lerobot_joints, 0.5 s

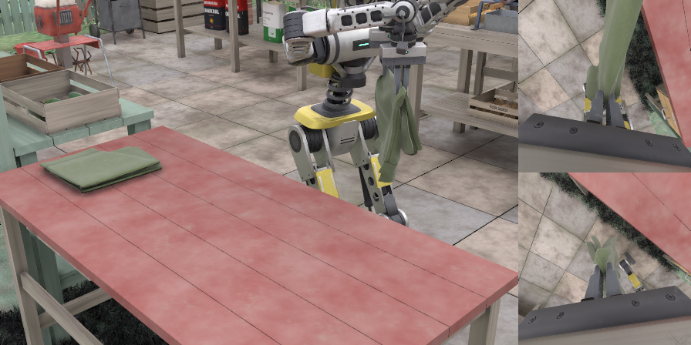R joints 119 32 -102 74 113 -100 70, 506 -189 1113, 0 2 -100, -48 -88 -1, 7. L joints 125 -3 -93 83 125 -90 56, 338 -98 1114, 1 0 -100, -48 -88 0, 7. Torso joints 387. Base. Camera 1783 -1287 1609, -81 42 -40, 47 88 -3
{"right_j1.pos": 118.6, "right_j2.pos": 32.3, "right_j3.pos": -101.6, "right_j4.pos": 74.3, "right_j5.pos": 112.8, "right_j6.pos": -99.8, "right_j7.pos": 70.3, "right_grip.pos": 6, "left_j1.pos": 125.4, "left_j2.pos": -2.9, "left_j3.pos": -93.4, "left_j4.pos": 82.6, "left_j5.pos": 125.3, "left_j6.pos": -89.7, "left_j7.pos": 55.5, "left_grip.pos": 7, "t1.pos": 387.3, "forward.pos": 0.0, "left.pos": 0.0, "turn_left.pos": 0.0}

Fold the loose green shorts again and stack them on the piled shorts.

{"right_j1.pos": 118.7, "right_j2.pos": 32.6, "right_j3.pos": -101.6, "right_j4.pos": 74.6, "right_j5.pos": 112.8, "right_j6.pos": -99.9, "right_j7.pos": 70.9, "right_grip.pos": 5, "left_j1.pos": 125.4, "left_j2.pos": -2.8, "left_j3.pos": -93.2, "left_j4.pos": 82.9, "left_j5.pos": 125.2, "left_j6.pos": -89.7, "left_j7.pos": 55.4, "left_grip.pos": 6, "t1.pos": 387.3, "forward.pos": -37.9, "left.pos": 4.1, "turn_left.pos": -11.5}
